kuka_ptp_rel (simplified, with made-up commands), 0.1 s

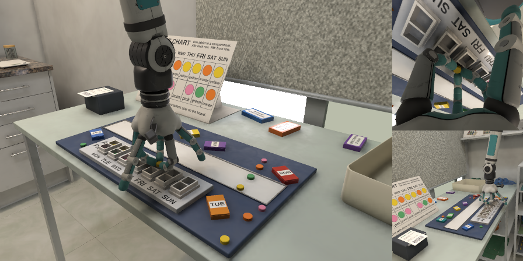R joints -3 49 120 1 11 -84, 471 23 44, 0 0 -100, 7 100 0, 13, tips 0 -16 132, 103 -34 137, 8 11 133, -8 12 132, -97 -32 140. Torso joints 896. Base. Camera 151 -470 383, 61 69 -40, 75 -66 -1

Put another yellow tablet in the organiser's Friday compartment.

GRIP(15.9)
SET_thumb({thumb_x 0.0, thumb_y -1.4, thumb_z -0.5})
